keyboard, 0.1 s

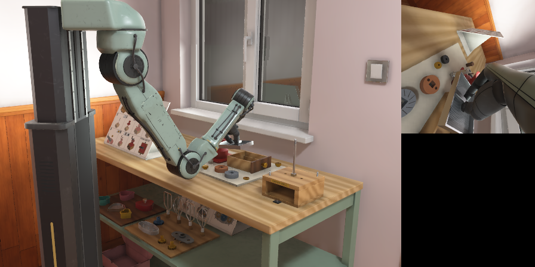R 142 436 1694, 35 86 37, -71 -2 71, 0, tips 18 43 148, 22 66 150, 8 54 76, -14 52 67. Base. Camera 573, 0 23 97, 100 0 0

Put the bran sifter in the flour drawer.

> d16 f8 w9 thumb 1 0 0
